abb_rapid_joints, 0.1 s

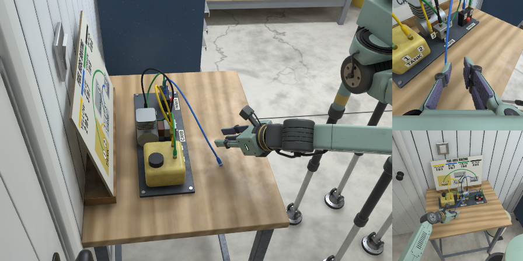R joints -86 105 92 124 39 42 51, 656 -21 71, 26 -73 -63, -93 -37 5, 26. Torso joints 590. Base. Camera 1091 602 845, -34 -62 -70, -90 44 5
MoveAbsJ [-85.8,104.8,91.8,124.1,39.1,41.7,50.5], vmax, fine, tool0;
g_MoveTo 26.1;
Set_torso [590.4];
Set_base [0.0,0.0,0.0];

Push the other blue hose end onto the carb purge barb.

MoveAbsJ [-81.2,105.3,92.3,114.0,38.2,55.0,55.1], vmax, fine, tool0;
